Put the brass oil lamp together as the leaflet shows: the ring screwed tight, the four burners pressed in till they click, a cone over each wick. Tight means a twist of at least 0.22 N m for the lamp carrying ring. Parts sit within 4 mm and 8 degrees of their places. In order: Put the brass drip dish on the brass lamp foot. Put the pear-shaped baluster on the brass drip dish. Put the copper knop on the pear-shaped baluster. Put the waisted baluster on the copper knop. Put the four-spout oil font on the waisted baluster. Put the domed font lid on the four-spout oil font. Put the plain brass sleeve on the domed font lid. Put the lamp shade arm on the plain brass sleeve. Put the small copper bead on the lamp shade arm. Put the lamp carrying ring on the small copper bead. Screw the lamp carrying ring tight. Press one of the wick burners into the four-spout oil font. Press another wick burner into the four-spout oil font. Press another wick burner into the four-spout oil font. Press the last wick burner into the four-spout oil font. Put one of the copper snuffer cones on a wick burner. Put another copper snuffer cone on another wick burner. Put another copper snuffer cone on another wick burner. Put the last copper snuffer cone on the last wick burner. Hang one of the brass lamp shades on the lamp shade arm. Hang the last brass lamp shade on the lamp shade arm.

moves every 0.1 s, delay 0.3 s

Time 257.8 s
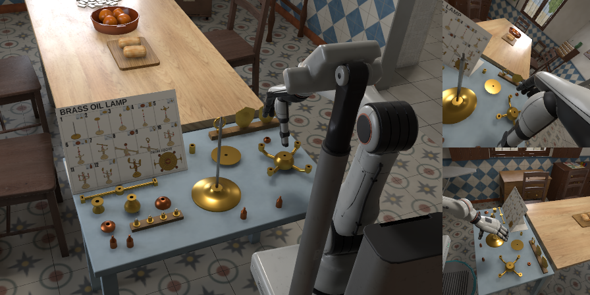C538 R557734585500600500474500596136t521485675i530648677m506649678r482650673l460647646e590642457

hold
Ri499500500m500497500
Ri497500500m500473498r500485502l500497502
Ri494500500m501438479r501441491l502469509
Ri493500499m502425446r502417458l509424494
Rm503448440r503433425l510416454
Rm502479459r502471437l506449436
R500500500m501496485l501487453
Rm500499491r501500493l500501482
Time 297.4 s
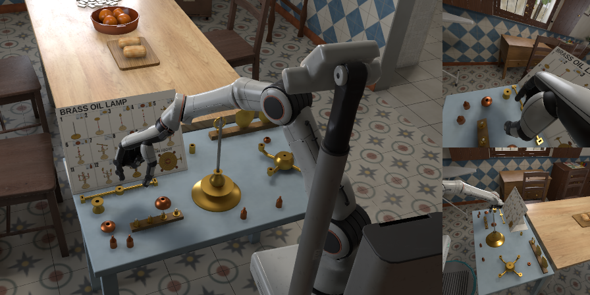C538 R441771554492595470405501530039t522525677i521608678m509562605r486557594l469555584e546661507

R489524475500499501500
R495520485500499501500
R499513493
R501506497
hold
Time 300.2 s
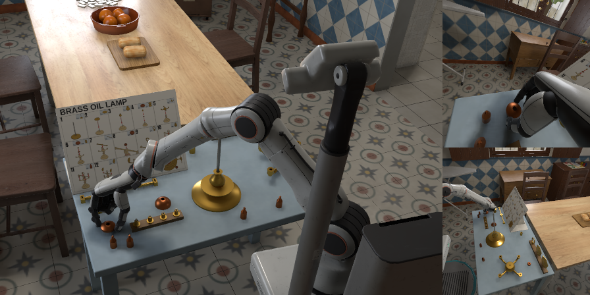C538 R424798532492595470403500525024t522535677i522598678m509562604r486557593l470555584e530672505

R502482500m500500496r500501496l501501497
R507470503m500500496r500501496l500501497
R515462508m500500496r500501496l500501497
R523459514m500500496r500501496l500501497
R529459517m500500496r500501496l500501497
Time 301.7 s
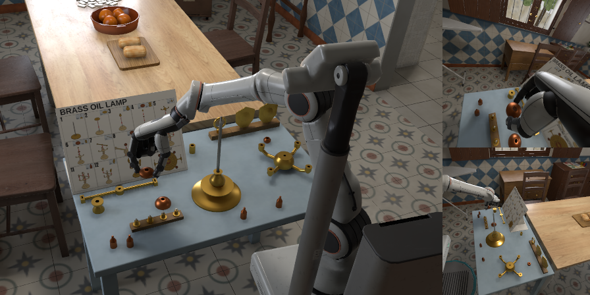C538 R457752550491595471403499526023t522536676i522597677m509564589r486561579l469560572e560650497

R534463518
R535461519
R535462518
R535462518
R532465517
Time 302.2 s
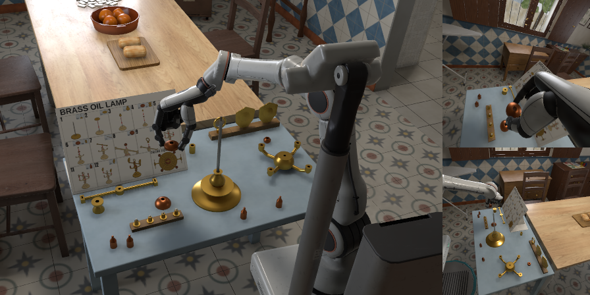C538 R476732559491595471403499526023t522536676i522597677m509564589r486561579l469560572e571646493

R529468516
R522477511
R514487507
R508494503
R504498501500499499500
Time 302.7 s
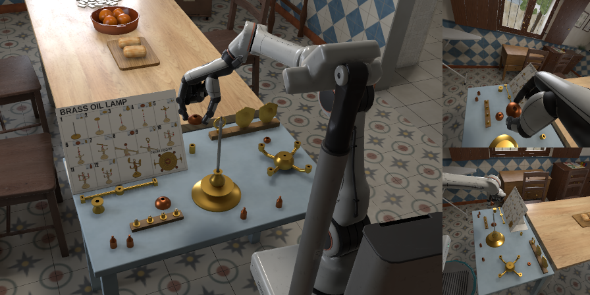C538 R493714568491595471403499526023t522536676i522597677m509564589r486561579l469560572e577644490

R502498500500499500500
hold
hold
hold
hold
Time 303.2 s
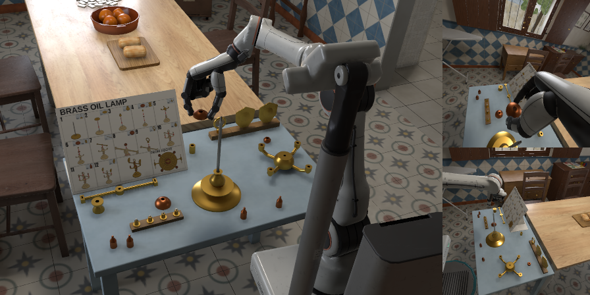C538 R496712569492595470403500525023t522536676i522597677m509564589r486561579l469560572e577644491

R501499499
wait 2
R508499503
R516499507
R522499510499500500500
R524500511
R524500511
R523500510499499499500
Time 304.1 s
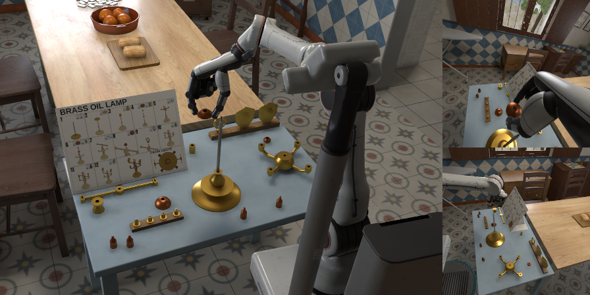C538 R500712571492595470403500525023t522536676i522597677m509564589r486561579l469560572e578644492

R517501508
R511503505
R506502501
hold
hold
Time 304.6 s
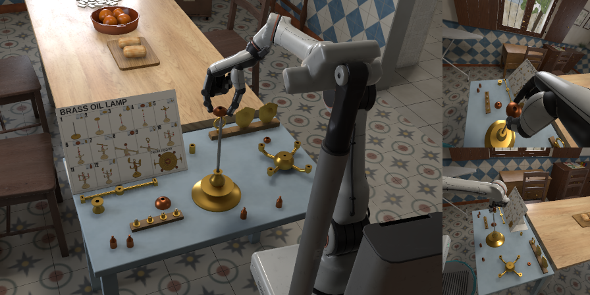C538 R511713576492595469403500524023t522536676i522597677m509564589r486561579l469560572e580645495

hold
R500500500
R501502500
R501503499
R501503499
R501504499
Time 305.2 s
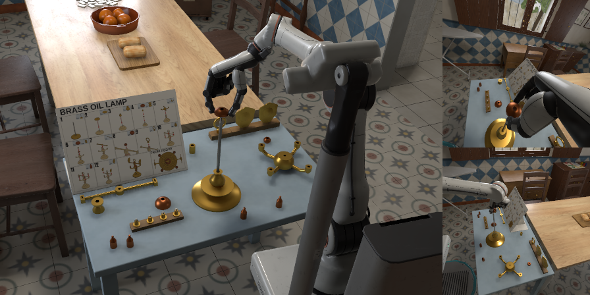C538 R512714577493595468403501524023t522536676i522597677m509564589r486561579l469560572e580645495

R501504499
R501504499
R501504499
R501504499
R501503499
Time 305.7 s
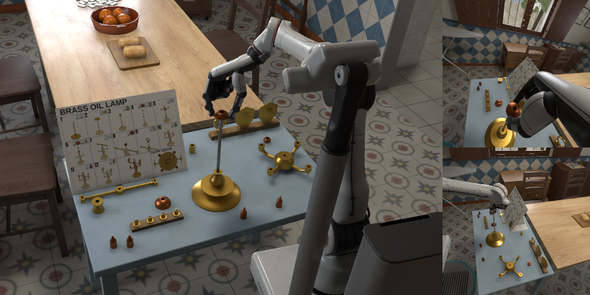C538 R512717577493595468403501524023t522536676i522597677m509564589r486561579l469560572e580645496

R501503499
R501504499
R501504499
R501503499
R501502499
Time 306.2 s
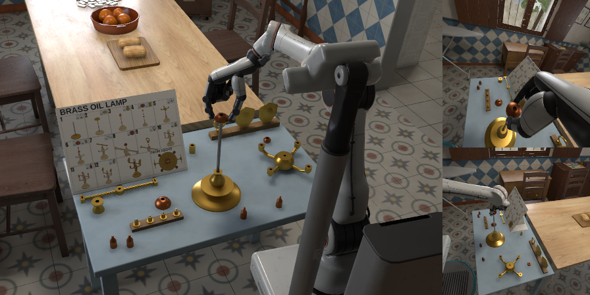C538 R512719576493595468403501524023t522536676i522597677m509564589r486561579l469560572e579646496

hold
hold
hold
R501510499
R501523499
R502536499500501500500
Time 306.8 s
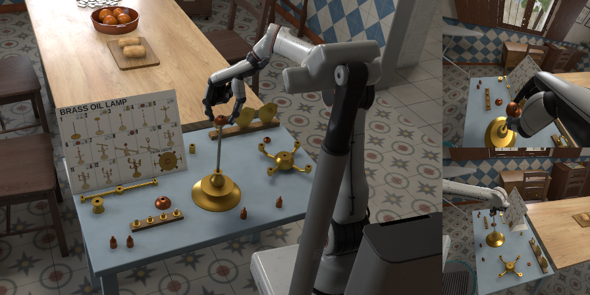C538 R512721576493595468403501524023t522536676i522597677m509564589r486561579l469560572e579646496

R502543499
R502546499
R501548499
R501548498
R501547498
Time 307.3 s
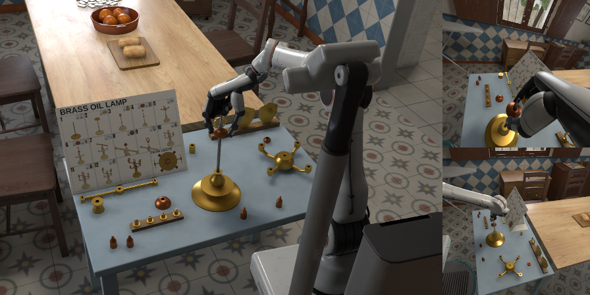C538 R512736576493595468403501525023t522536676i522597677m509564589r486561579l469560572e578647499

R502542499
R502537499
R502526499
R501515498
R501508499
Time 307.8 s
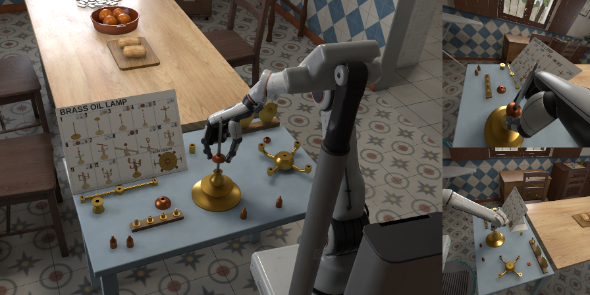C538 R512762576493594468403501525023t522536676i522597677m509564589r486561579l469560572e576651508

R501504499
hold
R502500499
hold
hold
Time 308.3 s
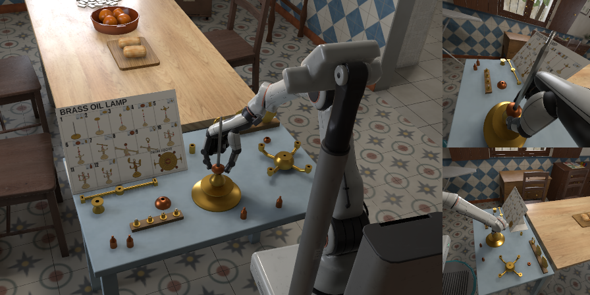C538 R512771576493595468403501525023t522536676i522597677m509564589r486561579l469560572e574653512

Rt500507499i500493499
R501499500t500499500i500499500
R501498500i500501500
R501497501t500498500i500501500
R503490507t500498500i500502500
R502482514t500497500i500502500
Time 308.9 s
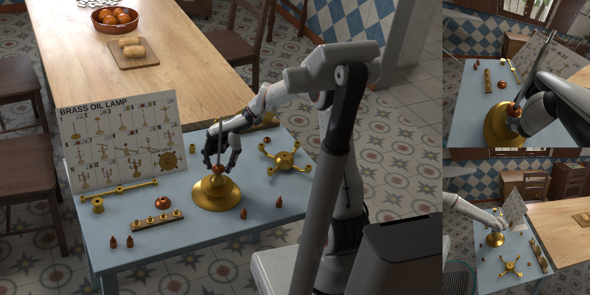C538 R512771577493595469403501525025t522535676i522599678m509564589r486561579l469560572e575653512

R494476520500498500500t500493500i500506500m500498506r500498505l501498505
R484476523499496500500i500505500m500499508l500498504
R468481522499494500500m500500508r500497509l501497508
R455486517499494501500t500498500m500500509r500499506l500499505
R447493506500496501500i500501500m500499508r500500505l500500504
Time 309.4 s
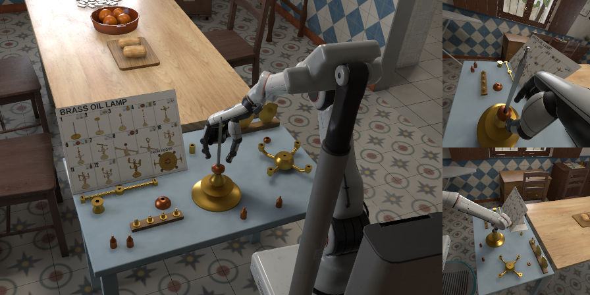C538 R511763584493595468403501523032t522530676i522604678m509562593r486560582l469558575e575654513

R447499495r500500503l500500502
R449504483502503501500r500500503l501500502
R452508476503506501500m500500501l501500502
R454511472503507501500r500499502l501500502
R455512472503506501500l500499502
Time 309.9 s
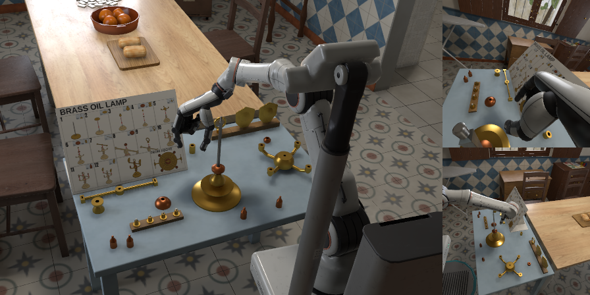C538 R485759589496594467401501516036t522527676i522607678m509562604r486558591l469556582e564663522

R454512472503505501500t499500500
R453512473502504501500
R452512475l501500500
R452512477
R453512478
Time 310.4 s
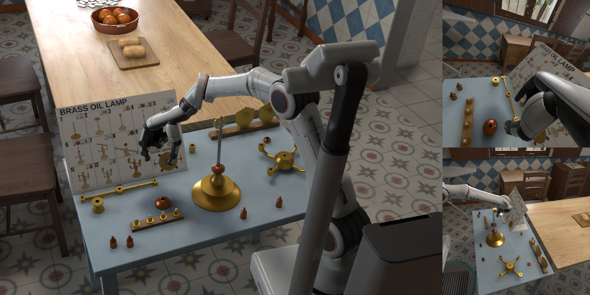C538 R459766576494595470403502525036t522527676i522607678m509562605r486557593l469555584e554663516

R453511478501500502500
R453511479
R453512479500500502500
R460518480500500502500
R471522482
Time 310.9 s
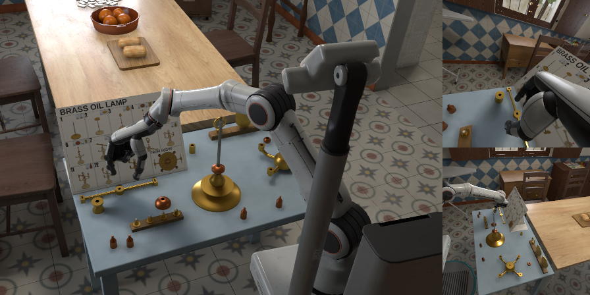C538 R432773565494595471403502525036t521527676i522607678m509562605r486557593l470556584e540671515

R485519488
R495513493
R500506497
R501501498500500501500
hold
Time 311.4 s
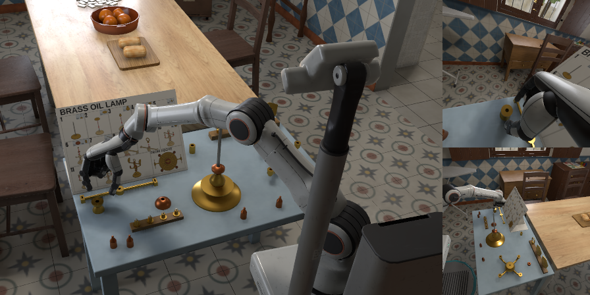C538 R415783557494595470403501525036t521527676i522607678m509562605r486557593l470556584e528682514

hold
hold
R499508497t500501500
R496518495500500501500t500505500i500496500m500500499r500500499l500500499
R496524493t500502500i500499500m500500501r500500501l500500501
R497521493t500503500i500498500m499500500r499500500l500500501
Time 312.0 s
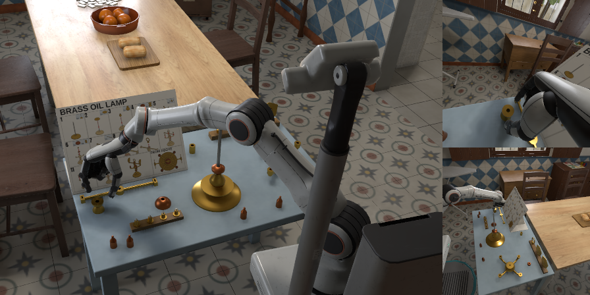C538 R415784556493595470403500525036t521527676i522607678m509562605r486557593l470556584e528682514

R499516494t500499500m500500501r500500501
R500510496
R501504498
hold
hold
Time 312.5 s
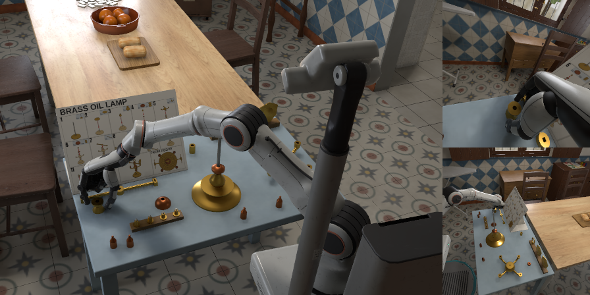C538 R412795553492595470403500525032t521530676i522604678m509562605r486557594l470556585e525687515

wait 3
Rt500502500i499498500
Rt500508500i499493500
Rt500511500i500489500
Rt500510500i500489500
Rt500510500i501488500
Rt500509500i501488500
